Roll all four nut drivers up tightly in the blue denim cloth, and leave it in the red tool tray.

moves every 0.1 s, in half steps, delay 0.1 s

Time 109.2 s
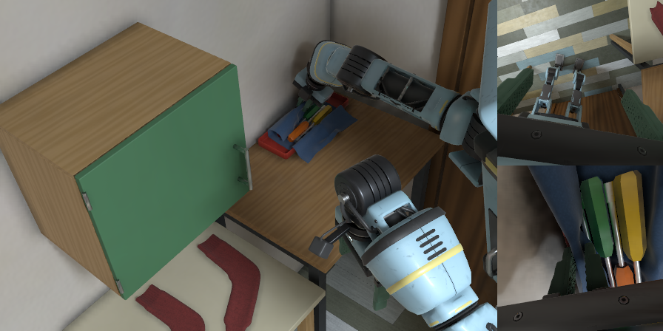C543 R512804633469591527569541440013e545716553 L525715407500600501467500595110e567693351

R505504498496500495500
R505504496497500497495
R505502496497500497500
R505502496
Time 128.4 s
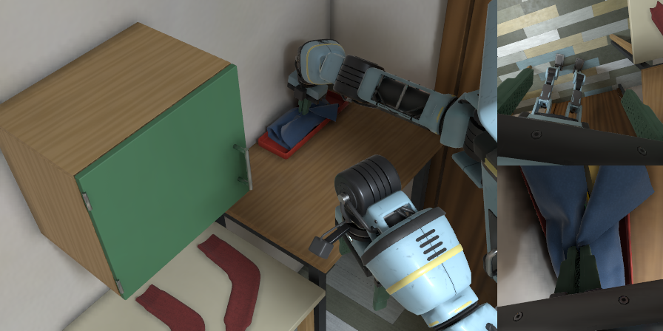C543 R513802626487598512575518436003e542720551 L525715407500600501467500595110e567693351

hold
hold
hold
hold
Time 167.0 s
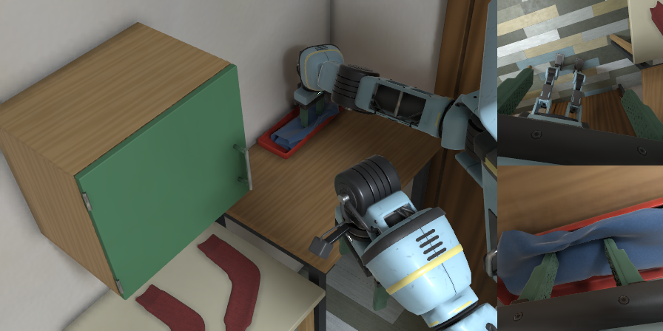C543 R518806620497600503430500429058e540723548 L525715407500600501467500595110e567693351

R496502502501500502500
R494504505503500503500
R491504509503500503500
R488504512504500505500
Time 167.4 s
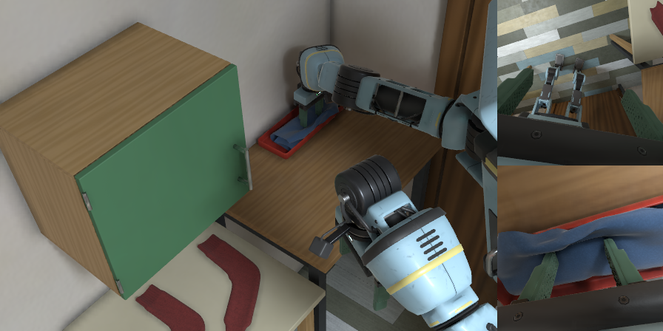C543 R518806620495600505430500429058e540724549 L525715407500600501467500595110e567693351

R486504513505500506500
R488504512507500506500
R489504514506500504500
R489506514504500505500
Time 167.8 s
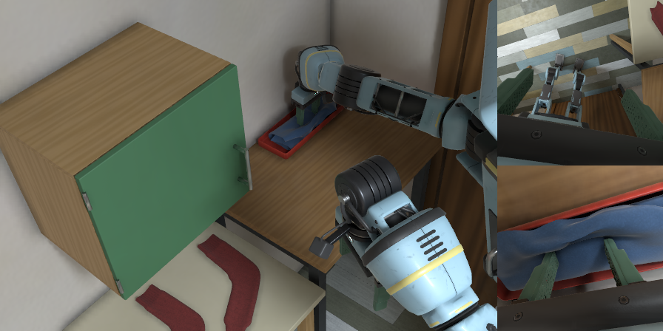C543 R515806623492599508430500428058e541724549 L525715407500600501467500595110e567693351

R489506514504500505500
R491506513505500502500
R492506510505500502500
hold
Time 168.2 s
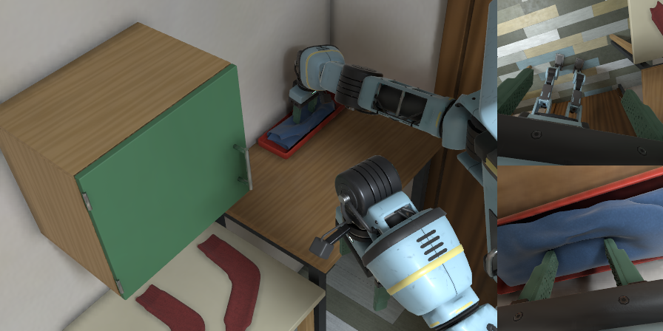C543 R512806625488599511430499428058e542725550 L526715407500600501467499595110e567693351

R500506504
hold
hold
hold
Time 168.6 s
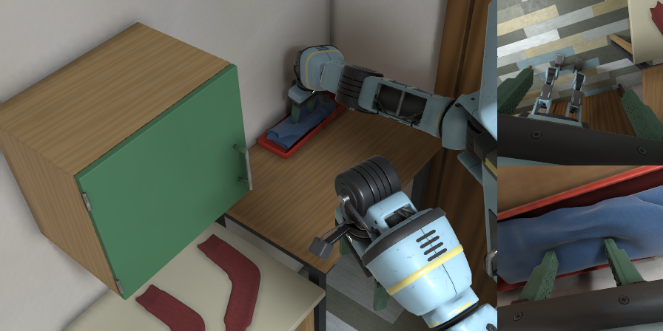C543 R512806626487598512430499428058e543726551 L525715407500600501467500595110e567693351

hold
hold
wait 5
R500484500502500499500
R499462498
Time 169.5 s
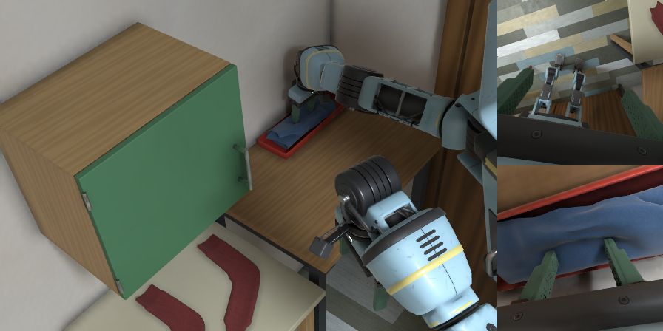C543 R512805626487598512430500428058e543726551 L525715407500600501467500595110e567693351

R501450488502498499500
R505446478499496498500
R508448468499494498500
R510456465499494498500
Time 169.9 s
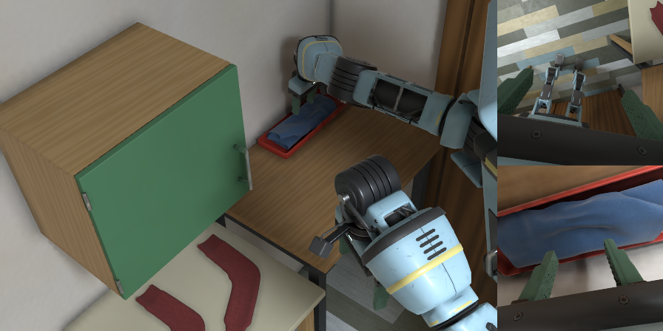C543 R512794622487598512432500427058e538716546 L525715407500600500467500595110e567693351

R508464468498494496500
R506474475
R502486486499498498500
hold
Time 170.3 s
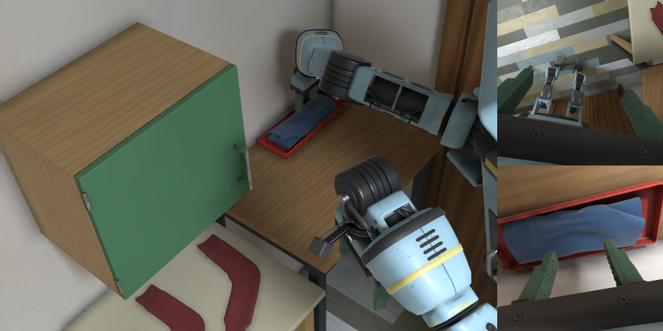C543 R514787616488599511434500425058e533707539 L525715407500600501467500595110e567693351

hold
hold
hold
R514484487
R528466474
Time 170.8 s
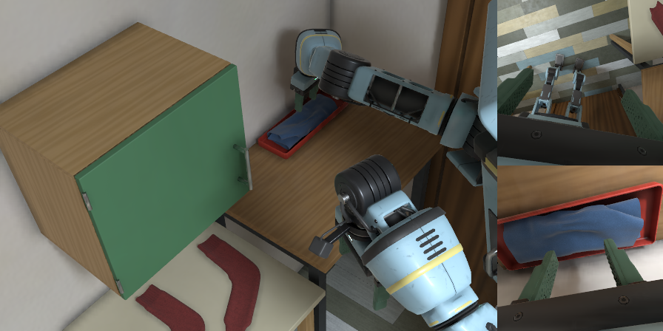C543 R514787616488599511435500424058e532707538 L525715407500600501467500595110e567693351

R536454464
R542450461
R541452464
R535458466499500498503
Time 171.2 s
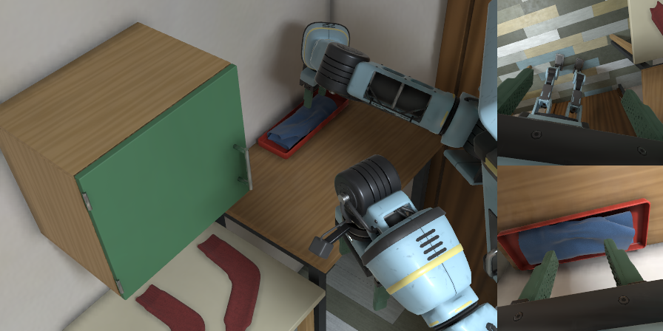C543 R521778609488599511435500424058e530697531 L525715407500600501467500595110e567693351

R529466472e501460473
R523472479e502470479
R515484489
hold
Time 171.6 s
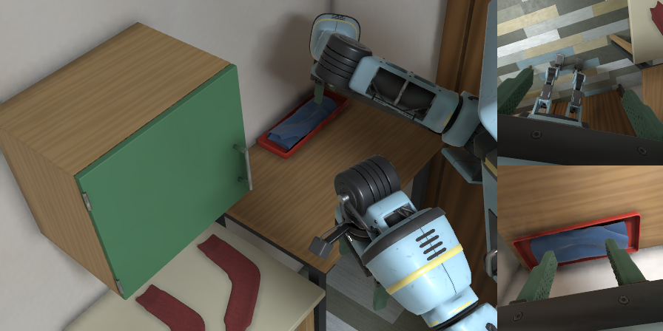C543 R528770603488599511435500424061e530688525 L525715407500600501467500595110e567693351

R500502500500500500500
hold
hold
hold
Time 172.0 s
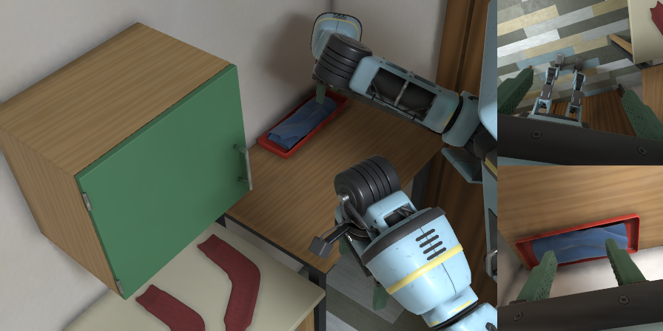C543 R529770602488599511435500424061e530688524 L525715407500600501467500595110e567693351

hold
hold
hold
hold
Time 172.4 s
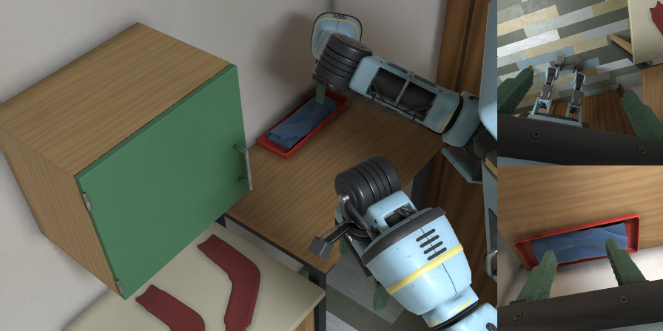C543 R529770602488599510435500424061e530688524 L525715407500600501467500595110e567693351

hold
hold
